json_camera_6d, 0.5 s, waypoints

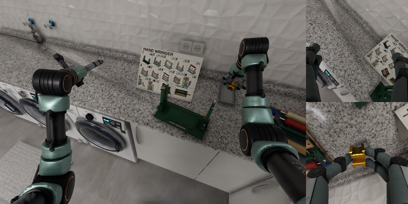R 396 -79 701, 19 47 86, -65 -59 47, 20, tips 0 -16 145, 12 20 146, -12 21 146. L -287 -132 608, -7 -34 94, 87 -48 -11, 126, tips 0 75 145, 12 -74 147, -12 -74 147. Base. Head 0 49. Camera 757, 0 -66 -76
{"right": {"position": [0.396, -0.079, 0.701], "rotation": [-0.733, 0.652, -0.194, -0.652, -0.593, 0.472], "gripper": 0.020, "thumb": [0.000, -0.016, 0.145], "index": [0.012, 0.020, 0.146], "middle": [-0.012, 0.021, 0.146]}, "left": {"position": [-0.287, -0.132, 0.608], "rotation": [-0.489, -0.809, -0.326, 0.870, -0.482, -0.107], "gripper": 0.126, "thumb": [0.000, 0.075, 0.145], "index": [0.012, -0.074, 0.147], "middle": [-0.012, -0.074, 0.147]}, "base": [0.000, 0.000, 0.000], "head": [0.001, 0.850]}

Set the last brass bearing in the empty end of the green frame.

{"right": {"position": [0.395, -0.079, 0.699], "rotation": [-0.733, 0.652, -0.192, -0.652, -0.595, 0.470], "gripper": 0.005, "thumb": [0.000, -0.001, 0.138], "index": [0.012, 0.008, 0.142], "middle": [-0.012, 0.009, 0.142]}, "left": {"position": [-0.288, -0.131, 0.606], "rotation": [-0.489, -0.809, -0.327, 0.870, -0.482, -0.107], "gripper": 0.126, "thumb": [0.000, 0.075, 0.145], "index": [0.012, -0.074, 0.147], "middle": [-0.012, -0.074, 0.147]}, "base": [-0.005, 0.093, 0.241], "head": [-0.002, 0.850]}
